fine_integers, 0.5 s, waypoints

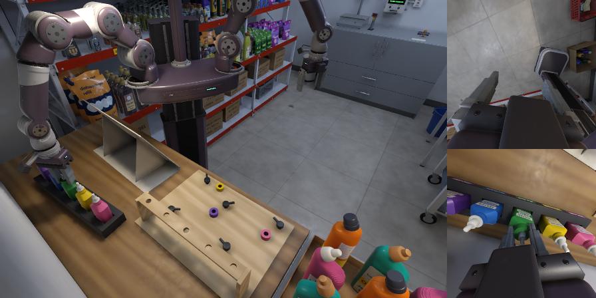R 278 -524 130, 0 0 -100, 47 89 0, 32. L 239 498 295, 0 0 -100, 0 -100 0, 94. Base. Camera 1036 -225 762, -72 29 -64, 36 93 1
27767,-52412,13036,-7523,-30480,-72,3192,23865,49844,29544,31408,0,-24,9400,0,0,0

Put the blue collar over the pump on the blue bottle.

27731,-52360,13198,-7649,-30430,-70,5395,23854,49869,29534,31403,0,-31,9400,2,-2,1
